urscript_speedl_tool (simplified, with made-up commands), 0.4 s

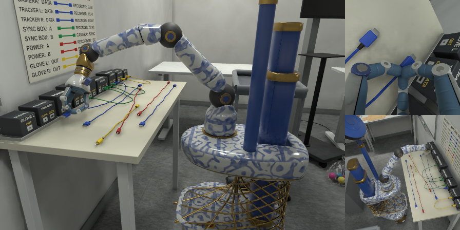R -382 316 873, -22 81 -54, -96 -29 -5, 1, tips 0 -10 133, 5 3 130, -8 6 133. Base. Camera 1156, 0 35 94, 100 -1 0

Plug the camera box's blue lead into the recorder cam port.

speedl(in_tool([-0.004, -0.001, -0.023, -0.06, -0.03, 0.09]), a=5)
rq_move(255)
set_thumb([0.000, 0.000, 0.000])
set_index([0.000, 0.000, 0.000])
set_middle([0.000, 0.000, 0.000])
set_base([0.000, 0.000, 0.000])
